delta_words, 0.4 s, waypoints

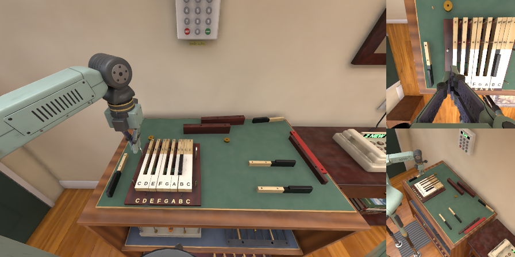R -195 363 348, -2 100 -1, 100 2 -2, 0. Base. Camera 518, 0 64 77, 100 0 0

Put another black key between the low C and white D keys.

R open 20 B500500500
